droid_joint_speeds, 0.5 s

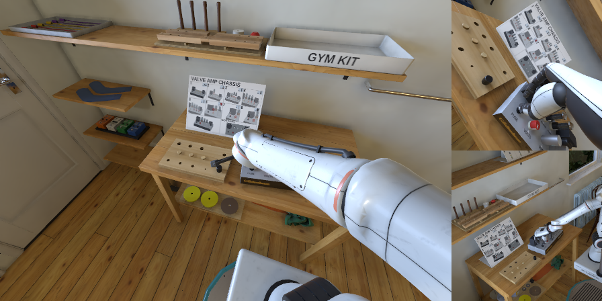R joints -39 -10 134 -60 29 45, 483 252 122, 19 -16 -97, 90 43 10, 7, tips 22 46 177, 22 87 178, 9 62 105, -14 57 93, -30 56 84. Torso joints 434. Base. Head 19 47. Camera 16 182 680, 64 22 -73, 32 -95 0

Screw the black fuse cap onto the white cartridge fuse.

[-0.12, 0.05, -0.07, -0.05, 0.11, 0.07, 0.95, 0.000, 0.000, 0.000, 0.000, 0.000, 0.000, 0.000, 0.000, 0.000, 0.000, -0.001, 0.002, 0.000, -0.002, -0.001, 0.000, 0.000, 0.000, 0.000, 0.00, 0.00]
